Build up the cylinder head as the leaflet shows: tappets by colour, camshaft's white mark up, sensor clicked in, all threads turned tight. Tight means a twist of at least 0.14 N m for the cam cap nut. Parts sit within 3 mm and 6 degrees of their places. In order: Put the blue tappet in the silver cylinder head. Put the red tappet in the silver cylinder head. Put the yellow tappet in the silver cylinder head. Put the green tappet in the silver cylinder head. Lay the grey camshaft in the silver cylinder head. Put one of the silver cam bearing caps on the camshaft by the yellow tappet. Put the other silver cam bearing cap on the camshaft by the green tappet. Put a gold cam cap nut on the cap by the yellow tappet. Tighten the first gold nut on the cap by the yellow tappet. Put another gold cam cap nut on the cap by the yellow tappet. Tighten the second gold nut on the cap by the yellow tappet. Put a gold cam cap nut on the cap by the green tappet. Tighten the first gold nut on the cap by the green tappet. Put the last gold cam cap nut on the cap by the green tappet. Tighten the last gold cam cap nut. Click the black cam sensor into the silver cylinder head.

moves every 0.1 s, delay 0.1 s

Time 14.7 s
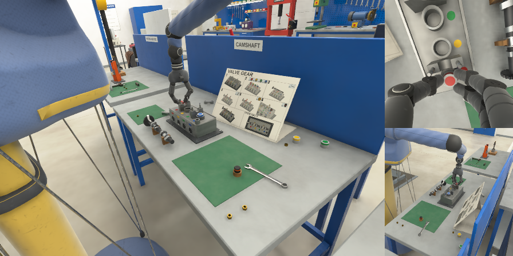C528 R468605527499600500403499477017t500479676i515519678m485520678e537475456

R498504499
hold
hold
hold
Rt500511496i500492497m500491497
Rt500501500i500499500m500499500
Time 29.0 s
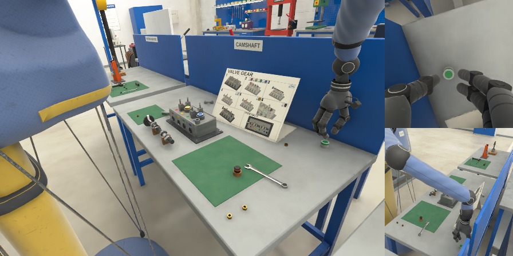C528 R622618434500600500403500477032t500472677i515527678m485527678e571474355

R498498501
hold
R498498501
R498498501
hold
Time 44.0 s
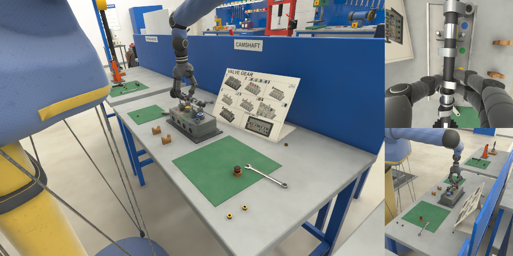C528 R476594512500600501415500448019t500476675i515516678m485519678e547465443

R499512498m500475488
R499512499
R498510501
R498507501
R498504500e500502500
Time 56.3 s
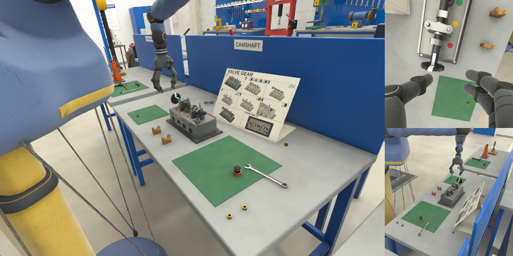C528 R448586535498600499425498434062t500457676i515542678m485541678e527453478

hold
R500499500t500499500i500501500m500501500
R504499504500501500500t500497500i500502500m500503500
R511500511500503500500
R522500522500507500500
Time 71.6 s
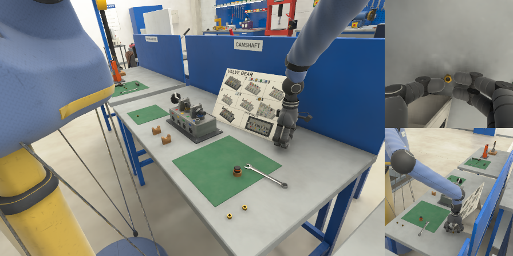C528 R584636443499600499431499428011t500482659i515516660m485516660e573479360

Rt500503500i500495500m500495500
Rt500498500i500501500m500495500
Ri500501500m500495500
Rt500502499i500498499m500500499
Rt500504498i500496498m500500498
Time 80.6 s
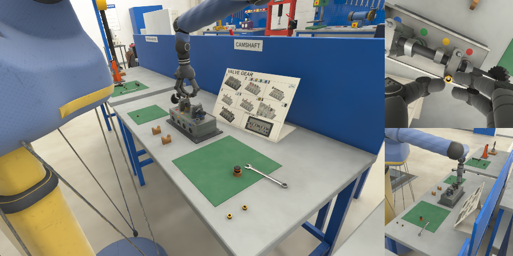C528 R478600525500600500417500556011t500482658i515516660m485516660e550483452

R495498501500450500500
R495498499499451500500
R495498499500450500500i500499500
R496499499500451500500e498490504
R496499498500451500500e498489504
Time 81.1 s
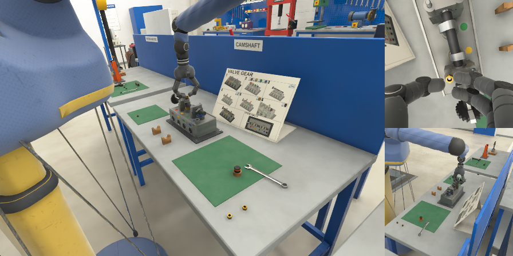C528 R476600525500600500405500468011t500482658i515516660m485516660e549477454

R496498498500451500500e498488504
R497499497500451500500t500501500
R498499497500450500500
R498498497500450500500e498487503
R498498496500450499500
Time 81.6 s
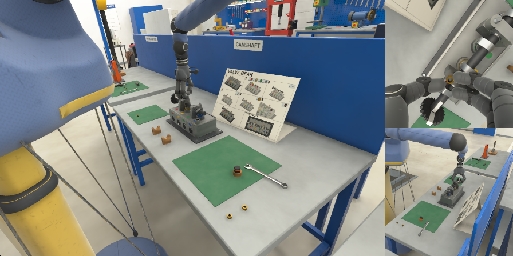C528 R475600524500600500467500405011t500483658i515516660m485516660e548471456

R498498497500451500500
R499499496500451500500
R500499496500451500500e499487501
R501499496500451500500e498484502
R501498498500450500500
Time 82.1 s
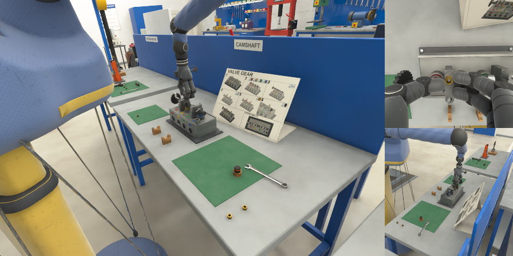C528 R476600522500600500555500416010t500483658i515516660m485516660e546464458

R501498498500451500500
R501498498500451500500i500496500m500496500
R502499498500450500500i500495500m500495500
R502498499500451500500i500495500m500495500e495485504
R503499499499451499500i500494500m500495500
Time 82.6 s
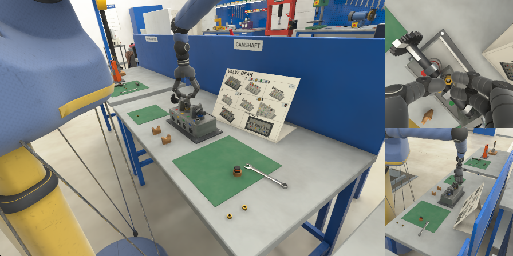C528 R477600521500600500600500500007t500482658i515512661m485512660e544454460

R502498501500450499500i500499500m500498500
R501499501500459500500t500503499i500498498m500499499
R499499500500495500500t500506497i500496497m500498498
R497499499500530500500t500508496i500494496m500496497e504510497
R496499499500547500500t500507496
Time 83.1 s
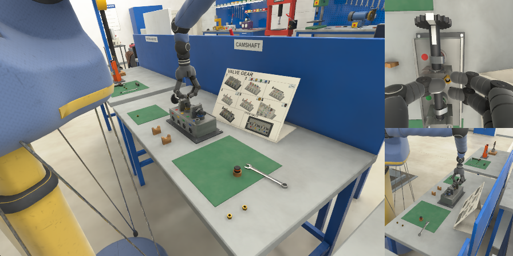C528 R478600521500600500595500531004t500483659i515511660m485508658e543451461

R496499499500550500500t500508496i500493496m500497498
R495499500500550500500
R495499501500551500500i500492496m500498500e505515496
R496499502501550500500
R496499503501550500500
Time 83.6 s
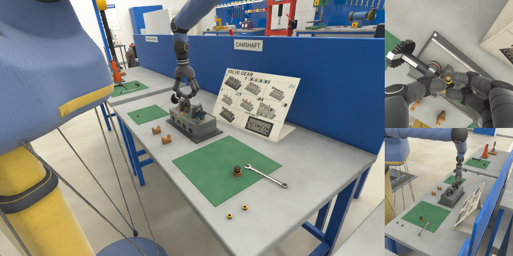C528 R476599521500600500583500444001t500484659i515512661m485504657e546459459

R497499502500550500500
R497499503500550500500
R498500503500550500500
R498499504500549500500t500507496i500489495e501511499
R499499504500549500500e500510500
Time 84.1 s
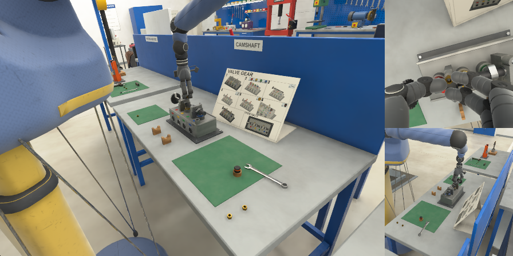C528 R475599523499600500515500401001t500485658i515513661m485504657e547467457

R499499504500550499500
R500500504500549500500
R500500504501549500500e503514495
R501500503501549500500e503512495
R501499503500550500500
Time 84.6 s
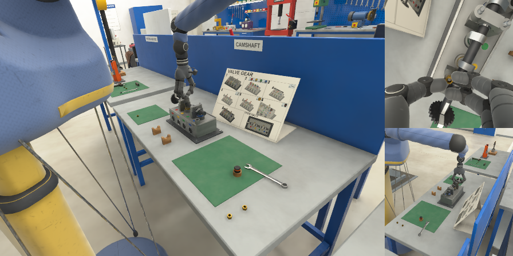C528 R476599524500600500425500434001t500485658i515513662m485504657e548473455

R501499503500550500500
R502500503500550500500
R502499502501550499500e503511494
R502499502501550499500
R502500501500549500500
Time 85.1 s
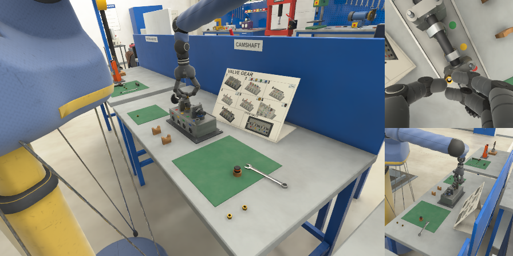C528 R477599525500600500401500510001t500485658i515513662m485504657e549479453

R502500500500549500500e503511494
R502499499500549500500
R502499499500550500500
R501499498500550500500e502511494
R501499498501550499500
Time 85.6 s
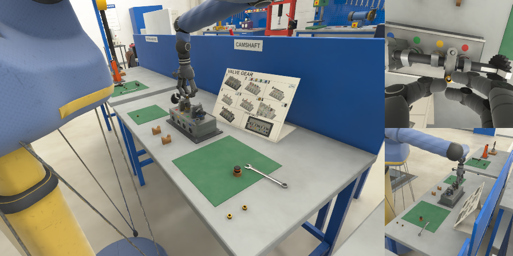C528 R478599524499600499447500585001t500485658i515513662m485504657e550485451

R500499498501549499500t500504498i500493496
R500499497500549500500t500501500i500499500e502510494
R499500497500547500500t500499500i500502500m500501500
R499500498500532500500t500498500i500503500m500503500
R498499499500513500500t500496499i500505500m500505500
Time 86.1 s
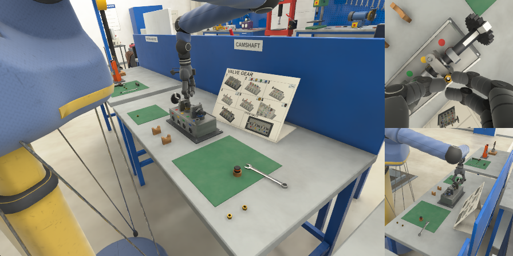C528 R479600523500600500531500595002t500483659i515513662m485504657e551489448

hold
Rt500499500m500507501
Rt500501500i500500499m500507502
Rt500502500
Ri500499499m500503502
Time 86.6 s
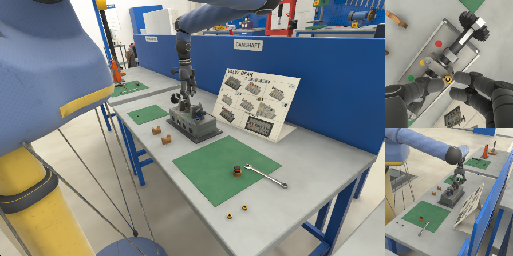C528 R479599523500600500535500594011t500481658i515517661m485513658e551490448

R499499499m500502501
hold
R498499499
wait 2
R499499501500480500500
R499499502500460500500e500493502
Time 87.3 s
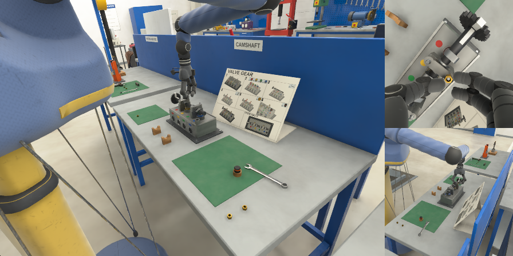C528 R479600523500600500525500597011t500482658i515516661m485516660e551490448

R499499503500451499500
R498498503500450500500e498489506
R497499503500450500500
R497498502500451500500
R496499502500450500500e498491505
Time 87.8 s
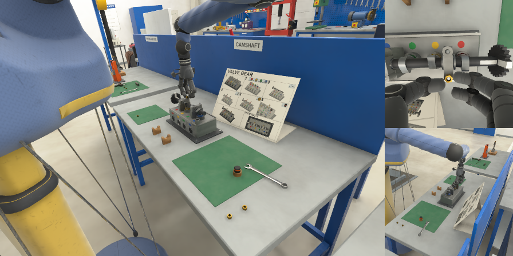C528 R479600524500600500446500584011t500482658i515516661m485516660e551485450

R496499501500451500500e498490505
R496498501500451500500e497490506
R495498500500451500500e499491503
R495499500500450500500e499491503
R496499499500451500500e498492504
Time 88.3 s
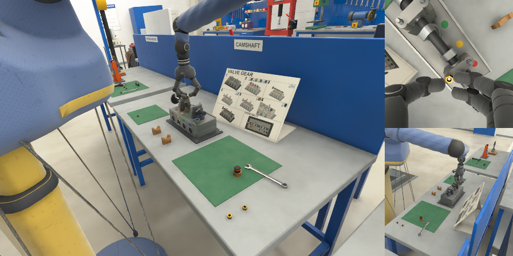C528 R477600525500600500400500500011t500482658i515516661m485516660e549479453

R496498499500451500500e498491504
R496498498500451499500e499489503
R496498498500451500500e498488504
R496499498500450500500
R497499497500450500500
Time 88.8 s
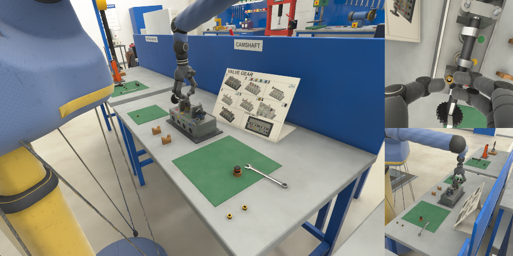C528 R475600524500600500438500421011t500482658i515516661m485516660e548473456

R498498496500451500500
R498498496500450500500e499488502
R498499496500450500500e498486503
R499498497500450499500e497486504
R500498497500451499500
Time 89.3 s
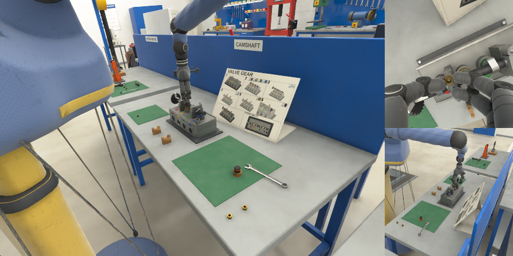C528 R475600522500600500516500401011t500482658i515516661m485516660e547467457

R500499496500451500500i500500499
R501498497499451500500e499488501
R501499497499451500500
R502498499500451500500i500499500e497484503
R502499499500450500500t500505500i500495500m500495500
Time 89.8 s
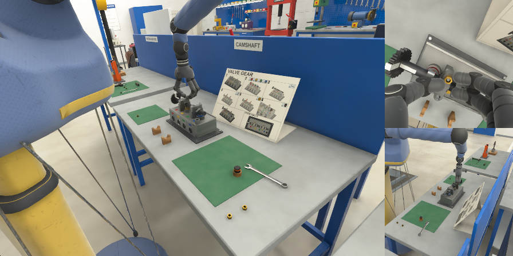C528 R476600521500600500588500452011t500482658i515516660m485516660e546460459

R502499499500450500500
R502499499500450500500t500499500i500495500
R503499500500451500500t500498500i500499500m500495500
R503499500500453500500i500500499e493485505
R500499500500483500500t500503499i500498499m500500499
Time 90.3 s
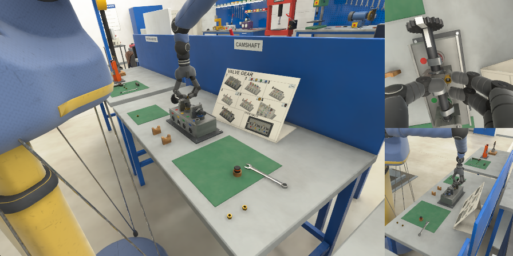C528 R478600521500600500588500547006t500482659i515512660m485509660e543450461

R497498499500522500500t500506497i500496498m500499498
R495498499500544500500t500507496i500495497m500498498
R495499499500549500500t500507496i500493497
R495499500500551500500t500507496m500498499
R496499501500551500500t500508496i500492496m500498499e504514497
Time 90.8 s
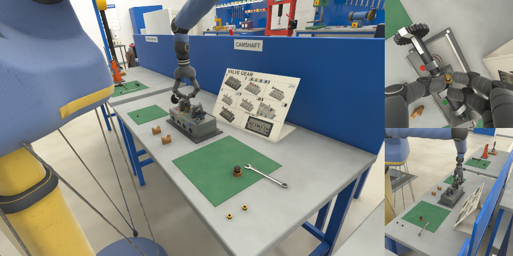C528 R477600521500600500600500492004t500483659i515513660m485507658e544455459

R496499502500550500500e502515498
R496499503500550499500e504515497
R497499502500550500500t500508496i500491496m500498500e503518496
R497498502500549500500
R498500502500550500500
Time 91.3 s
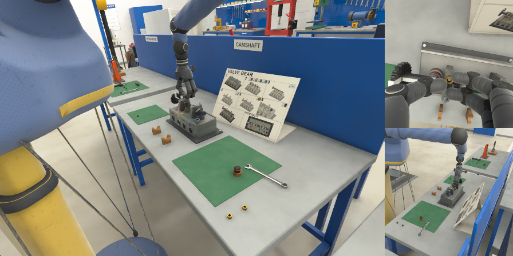C528 R475600522500600500555500416001t500485658i515513661m485505657e546462458

R498499502500550500500
R498499502500550499500i500489495e502514497
R499499503500549499500
R499500503501550500500e501512498
R500500502501549500500
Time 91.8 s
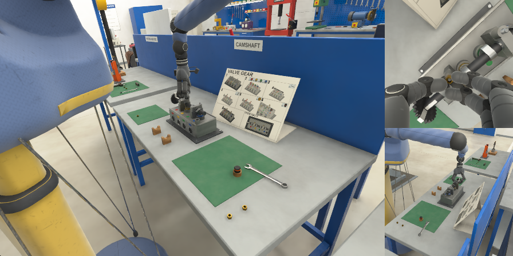C528 R475600523500600500466500406001t500486659i515513662m485504657e547470457

R500500502500549500500
R501500502500550500500
R501500502500550500500e504513493
R501500502501550500500
R501500501501549500500
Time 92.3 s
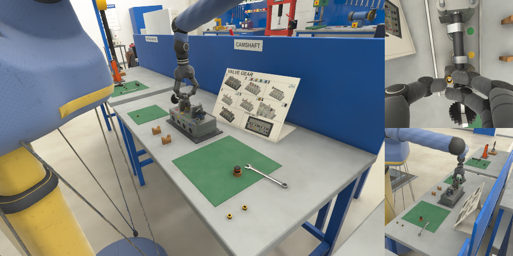C528 R477600524500600500403500477001t500486659i515513662m485504657e549478454

R502499501500550500500e503512494
R502499501500549500500
R502499500500550499500
R502499500501550499500e503512493
R502499499501550500500t500507497i500488493
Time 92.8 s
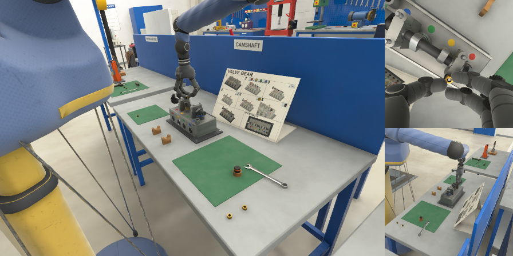C528 R478600524500600499417500556001t500485659i515513662m485504657e550483452

R502499498501550500500e503509493
R501499498500549500500
R501499498500549500500t500505497i500491495
R500499497500549500500t500502499i500497499e502510494
R499500497500550500500t500500499i500501500m500501500
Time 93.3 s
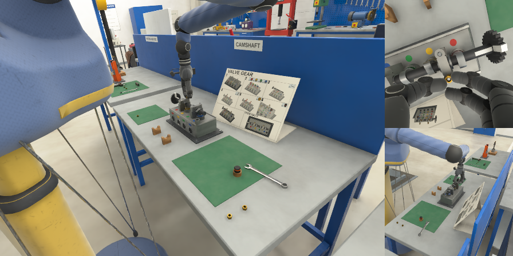C528 R479600523500600500493500600001t500485660i515513661m485504657e551488449

R499499498500537500500t500498499i500503500m500502500
R499499499500518500500t500497500i500504500m500504500
Rt500496500i500505500m500505500
Ri500503500m500506501
Rt500500499i500501500m500507502
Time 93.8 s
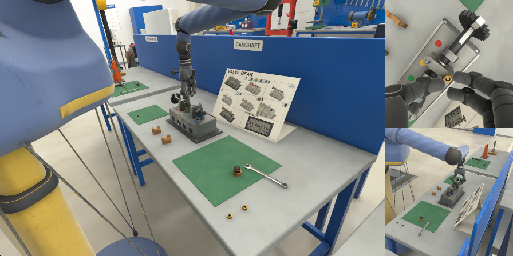C528 R479600523499600500536501593009t500481659i515517662m485508657e551491447

R498499500500487499500i500499499m500506502
R499499501500467499500t500502500e500494502
R499499503500454500500
R498498503500450500500i500499499m500502501e500489503
R497498503500451500500
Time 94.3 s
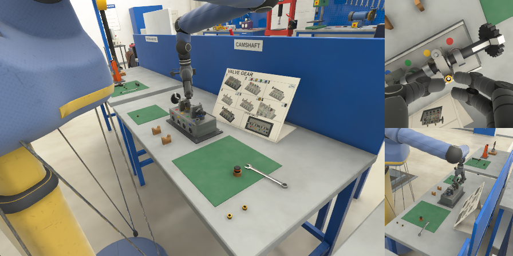C528 R479600523500600500487500599011t500482659i515517661m485515659e551489449

R497498502500451500500
R497499502500451500500e499491504
R496499502500451500500
R496499501500450500500
R496498500500451500500e497490506
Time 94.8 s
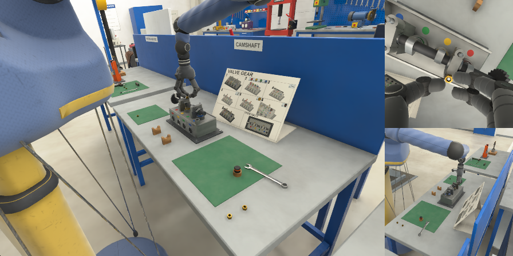C528 R478600525500600500414500551011t500483659i515517660m485516660e550483452

R495498500500450500500e498488505
R495498500500450500500e497489506
R496498499500451500500e498490504
R496499498500451499500e498490504
R496499498500450500500e497490505
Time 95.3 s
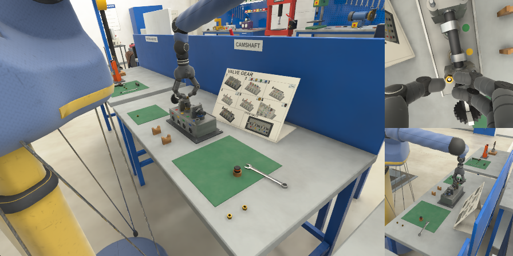C528 R476600525500600500407500463011t500483659i515517660m485516660e549477454

R496499498500451500500
R497498497500450500500
R498499496500450500500
R498498496500450500500e499488502
R498498496500451500500e498485503
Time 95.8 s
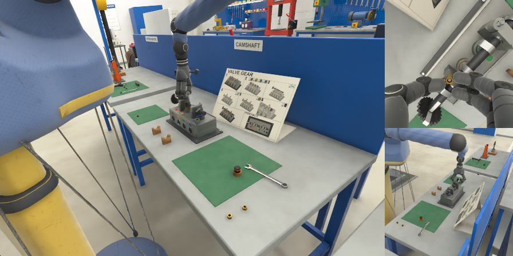C528 R475600523500600500481500402011t500483659i515517660m485516660e547470456

R498498497500451500500
R500498497500451499500
R500499496500450500500
R501499497500450500500e499487501
R501499497500451500500
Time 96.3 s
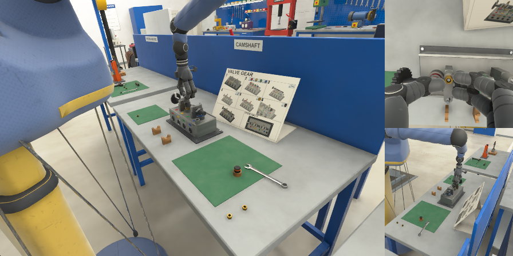C528 R476600522500600500559500419011t500483659i515517660m485516660e547464458

R501498498499451500500
R502498498499450500500t500505500i500495500m500495500
R502498499500450500500t500501500e496486503
R502499499500450500500i500495500m500495500
R503499500500450500500i500499500m500495500
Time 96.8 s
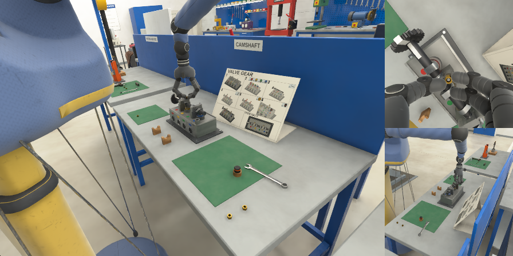C528 R477600521500600500600500507006t500483659i515513660m485512660e544455460

R502499501500451500500m500495500e495487505
R501499500500469500500t500503498i500498499m500499499
R498498499500507500500t500506497i500496498m500499498
R497499498500537500500t500507496i500495497m500499498
R496499499500549500500m500498498e505516495
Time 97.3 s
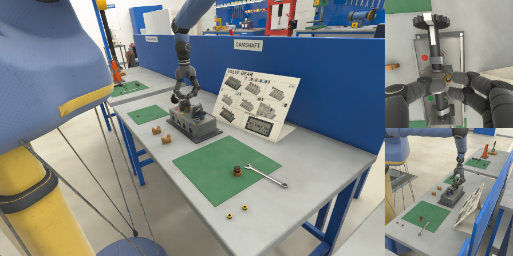C528 R478600521500600500594500535003t500484659i515512660m485508659e543451461

R496499500500550499500t500507496i500494497e505515496
R496499500500550499500e505516496
R496499501501550500500t500508496i500492497m500498500e504517496
R496499502501550500500e504515496
R497499502500550500500i500492496
